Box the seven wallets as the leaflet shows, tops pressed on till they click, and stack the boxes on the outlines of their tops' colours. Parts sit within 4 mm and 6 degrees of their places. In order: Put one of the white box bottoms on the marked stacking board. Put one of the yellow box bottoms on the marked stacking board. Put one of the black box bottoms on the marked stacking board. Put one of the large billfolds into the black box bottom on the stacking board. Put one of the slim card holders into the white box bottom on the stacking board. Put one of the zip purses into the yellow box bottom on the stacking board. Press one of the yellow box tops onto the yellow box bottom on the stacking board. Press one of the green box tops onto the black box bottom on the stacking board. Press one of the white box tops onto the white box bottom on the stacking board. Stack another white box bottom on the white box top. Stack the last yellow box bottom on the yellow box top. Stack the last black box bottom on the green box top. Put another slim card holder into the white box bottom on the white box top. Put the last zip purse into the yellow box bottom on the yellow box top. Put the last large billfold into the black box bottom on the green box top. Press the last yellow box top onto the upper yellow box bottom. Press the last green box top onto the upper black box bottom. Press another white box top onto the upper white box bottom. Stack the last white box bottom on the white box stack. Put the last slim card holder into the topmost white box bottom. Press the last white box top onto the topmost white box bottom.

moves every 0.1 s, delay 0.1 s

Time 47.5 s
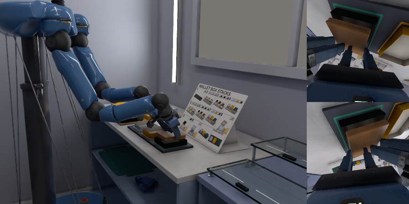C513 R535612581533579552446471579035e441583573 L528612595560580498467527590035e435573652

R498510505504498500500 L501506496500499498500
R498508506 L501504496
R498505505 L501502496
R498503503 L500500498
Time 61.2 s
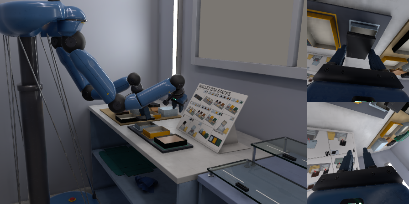C513 R541597647506576564418467547033e463580602 L496610652528595514456500590068e411580674

hold
hold
hold
hold
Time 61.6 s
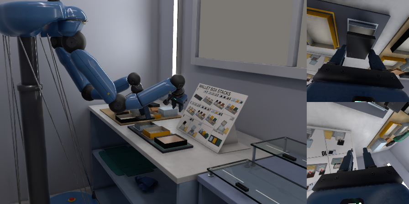C513 R541597648506576564418467547033e463580603 L496610652528595514455500589068e410580674

L500502501
L500506501
L500511501500499500500
L501515501
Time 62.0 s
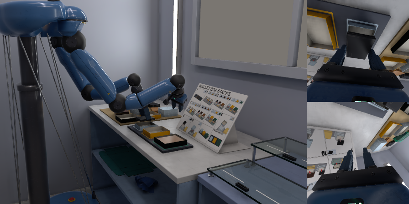C513 R541597648506576564418467547033e463580603 L496612653528595514455500589068e410580674

L500515501
L499512501
L499509500
L500505500500500500510
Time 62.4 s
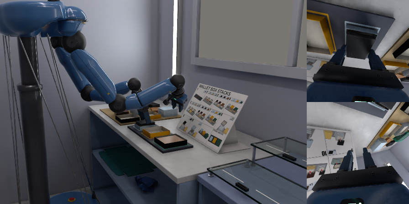C513 R541597648506576564418467547033e463580603 L496618653527595514454500589068e409581675

L500502500
L500500500
hold
hold
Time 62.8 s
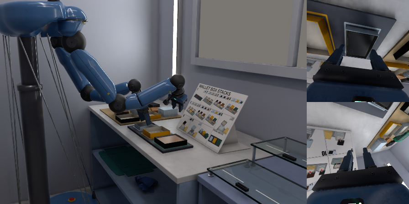C513 R541597648506576564418467547033e463580603 L496619653527595514454500589078e408581675

hold
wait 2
R495499504 L500493501
R489498509499498500540 L499486505
R479500518498496499540 L494482519
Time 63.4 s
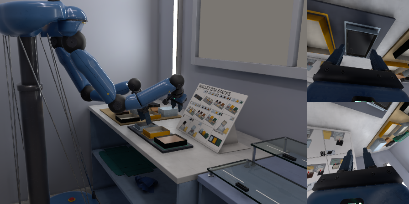C513 R540597649506576564418467546033e462580603 L496617653527595514454500589078e409581675

R471502526498495499540 L489482534501499499500
R464503532497493498540 L487485546501499498500
R460504534497491498540 L485489551501499498500
R459506535496489498540 L484492553501499498500
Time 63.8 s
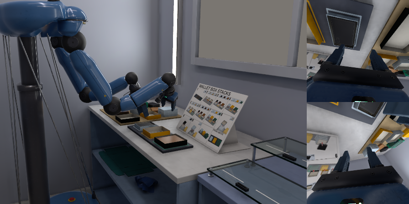C513 R526598660502579561413471540061e455584607 L491610669529594515454500589078e405585681

R460506535496488497500 L485494554502499498500
R460506534496488497500 L485494554502499497500
R459506534496487497500 L485493554502499497500
R459505534497486496500 L485493554502499497500
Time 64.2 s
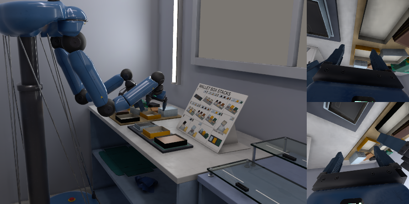C513 R508601675495583556406478526094e446588612 L484607692533593517453500588078e395590689

R460505534497486495500 L485494553502499497500
R460505534497486495500 L485494553502499497500
R460506534497486495500 L485494553502499497500
R461506534497487495500 L485493554503499497500
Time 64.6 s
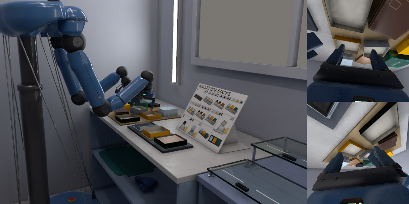C513 R490603690491586550401486506094e439589617 L477604716537591520452501588078e388592696

R461505534498487495500 L485493553502499498500
R460505535498488495500 L485493553502499498500
R460506535499488496500 L485494552502499498500
R461505534499489496500 L486495547502499498500
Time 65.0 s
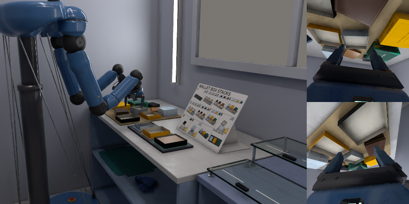C513 R472606704489589545401494487094e434590622 L469602739540589522451500587078e384593701

R463505533499490496500 L488495541
R466507530500492497500 L491496530501499499500
R472508525501494498500 L494498521
R481509517500497498500 L497499511
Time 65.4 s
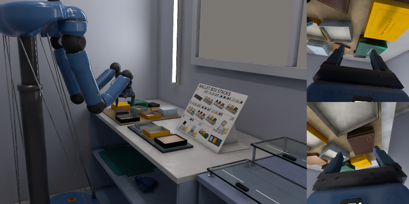C513 R456609718487590542404499473094e429589628 L464600755542588524450500587078e383593706

R488509510500498499500 L499499504
R494505505
R498502501
hold
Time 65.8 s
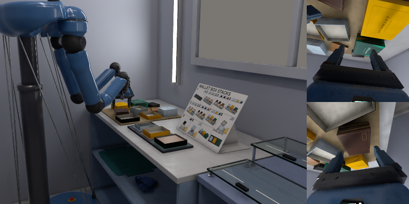C513 R451612722487590542404500471094e427588630 L464600757542588524450500587078e383592707

hold
R500500500
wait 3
R500503500
R500506500
R500510500
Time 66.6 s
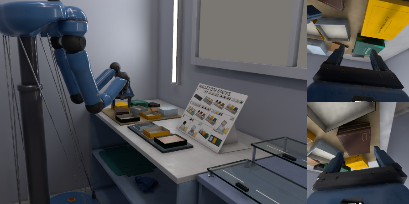C513 R451613722487590542404500471094e427589630 L464600757541588524450500587078e383592707

R500511499
R500509499
R500505500
hold
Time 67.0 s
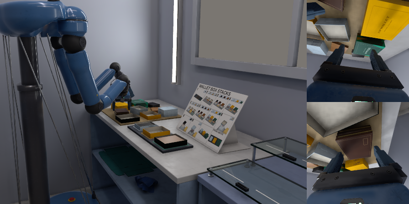C513 R451617722487590542404500471094e426589628 L464600757541588524450500587078e383592707

R499501500
R499500500500500500482
hold
hold
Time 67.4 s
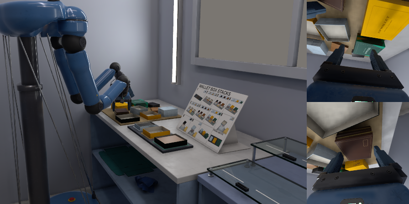C513 R451618722487590542404500471094e426589628 L464600757541588524450500587078e383592707

hold
hold
hold
R500499500
R500495500
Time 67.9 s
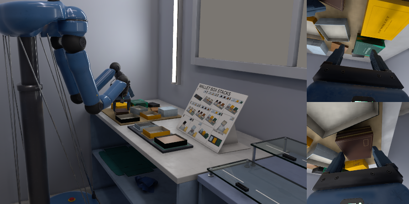C513 R451618722487590542404500471084e426589628 L464600757541588524450500587078e383592707

R500489500
R500486500
R500486500
R500491499
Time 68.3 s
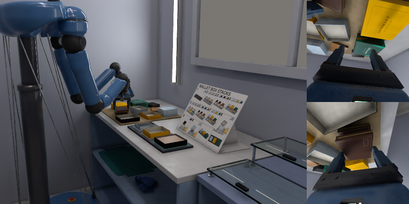C513 R451614722487590542404500471084e427589629 L464600757541588524450500587078e383592707

hold
R500499500
hold
R500499500
R502495496500501500500
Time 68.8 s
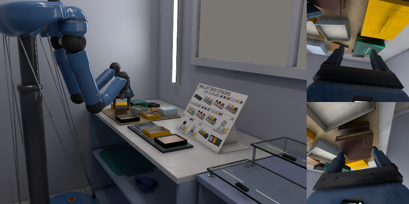C513 R451612722487590542404500471084e427588630 L464600757541588524450500587078e383592707

R506492490500502500500
R512492478500505500500
R519493466500509500500
R524495457500513500500
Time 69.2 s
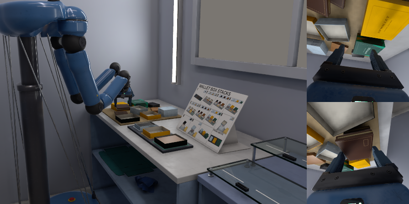C513 R455609715490590543403500477084e427589627 L464600757541588524450500587078e383592707

R526497454500516500500
R526498454499517500500
R525498456499518500500
R524499458500519500500
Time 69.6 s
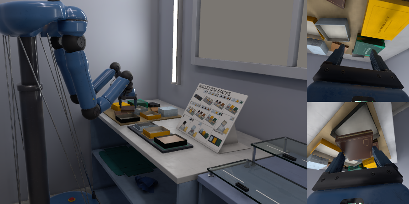C513 R467607696500590544400500500084e425593615 L464600757541588524450500587078e383592707

R523500460500519500500
R523499461499519500500
R522499461499518500500
R522499462500518500500
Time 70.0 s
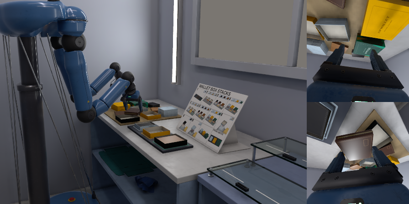C513 R478607679512590542404500528084e421595607 L464600757542588524450500587078e383592707

R522499462500519500500
R522499462499519500500
R522498462499519499500
R522498461500518499500
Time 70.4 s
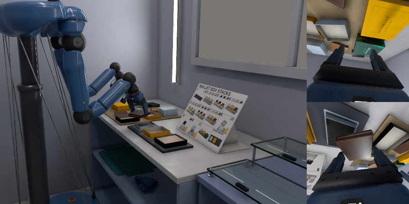C513 R488607662523590537416500554084e418595602 L464600757541588524450500587078e383592707

R523499459500518500500
R524499457500519500500
R526498456499519500500
R527499454499517500500
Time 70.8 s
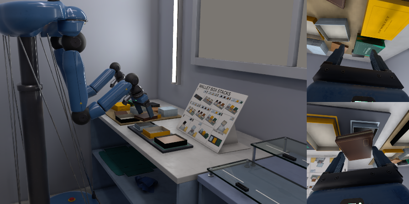C513 R498606644533590530434499575084e417595600 L464600757542588524450500587078e383592707

R527501453499516500500
R523505458500513499500
R519509466500509499500
R512513479499505500500
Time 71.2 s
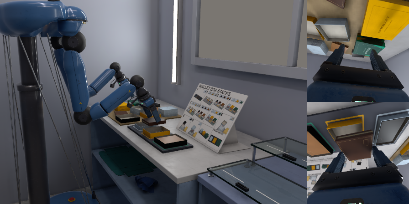C513 R510608625538590522452499587084e419595599 L464600757541588524450500587078e383592707

R506514491499502500500
R502510498
R500504500
hold
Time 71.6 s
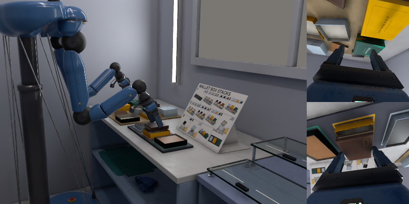C513 R512612621539590520454500589084e419595599 L464600757541588524450500587078e383592707

hold
hold
R499502501
R499505502
R499509502499500500500
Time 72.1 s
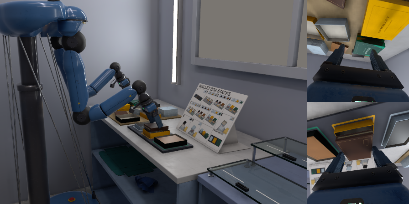C513 R512613622539590520454500589084e418595599 L464600757541588524450500587078e383592707

R500510501
R500508500
R500504500500500500510
R500502500
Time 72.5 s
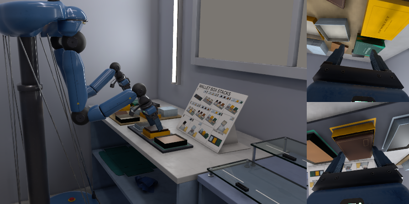C513 R512617622539590519454501589084e416595599 L464600757541588524450500587078e383592707

hold
hold
hold
hold
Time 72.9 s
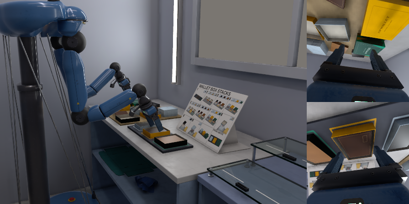C513 R512618622539590519454501589094e416595599 L464600757541588524450500587078e383592707

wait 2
R499492500 L495500503499500499473
R498485503501500500460 L490500508498501498500
R494481516501500500460 L482502515495502496500
R487480531502499501460 L475505521492503493500
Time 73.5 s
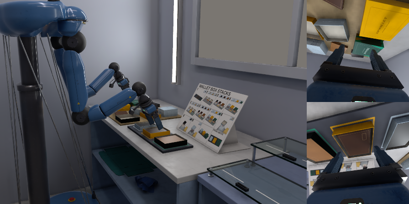C513 R512615623539590520454500589094e417595599 L462600758543587523450502587078e382593707

R482485544503498501460 L471507525490504491500
R479492550503498501465 L469508525489504490500
R478496553504498501500 L472508523490504491500
R478497553505498501500 L476509519493503493500
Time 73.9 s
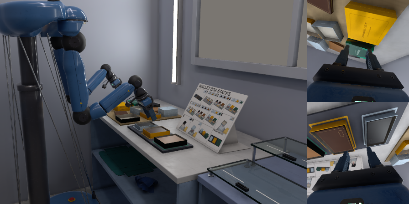C513 R504608640537590523453497588046e418595600 L449603768555583508457520588051e375594709

R478498552506497501500 L483510514496502496500
R479498552506497501500 L490510508498501499500
R479497553506497501500 L496507504499500500500
R478497554506497502500
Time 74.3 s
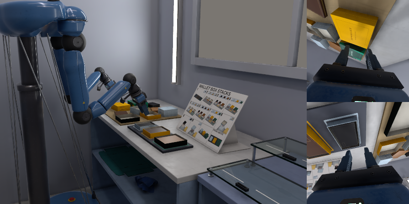C513 R494607663536588531450490586040e418595602 L441607774561579500462530588051e372594710

R478497554507496502500
R478497553507496501500
R478497553507496501500
R478497554507496501500
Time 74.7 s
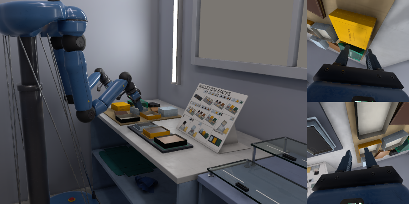C513 R484606686532586540446482582040e421595608 L441608775561579500462530587051e372594710

R478497554506497502500
R478497553506497502500
R479497553506496501500
R479496553506496501500
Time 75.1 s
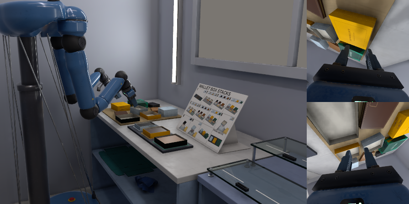C513 R473605709528583549443473578040e423593618 L441608775561579500461530587051e372594710

R478496553506497501500
R478497553506497501500
R478497553505497501500
R479498552504497501500
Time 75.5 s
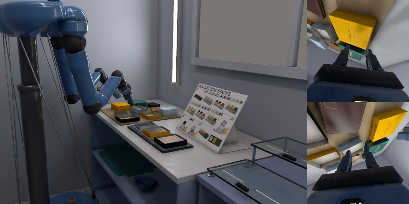C513 R463603732524579557440466572040e424589630 L441608775561579500461530587051e372594710

R482502547504498501500
R485506539503498500500
R490510526502499500500
R494512514
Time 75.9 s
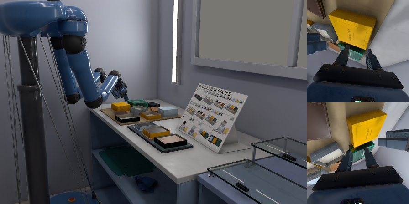C513 R454604752521576561438463569040e423583642 L441608775561579500461530587051e372594710

R498508505
R500504501
hold
hold
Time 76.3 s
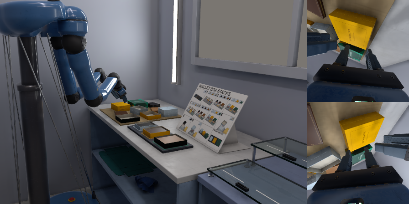C513 R452608756521576562438462568040e423583644 L441608775561579500461530587051e372594710

hold
R500505500500499500500 L499505499
R501510499 L499511498500499500500
R501515499 L500516499
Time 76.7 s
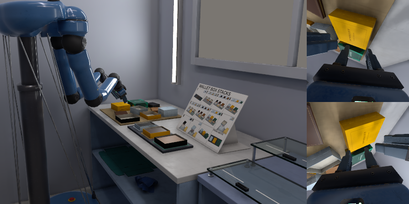C513 R452609756521576562437462568040e423583643 L441609775561579500462530587051e371594710

R500518500 L500517499
R500515500 L500514500
R500509500 L500509500
R499503501 L500504498
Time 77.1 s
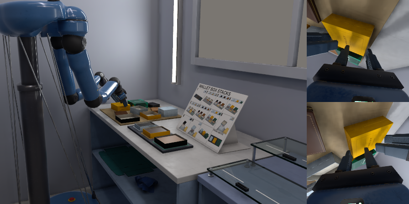C513 R453616755521576562437462568040e423583642 L441615774561579500461530587051e370594707

R498501502 L501501496
R497499504 L503499496
R497498505 L503498496
R498494504 L502494496499500499500
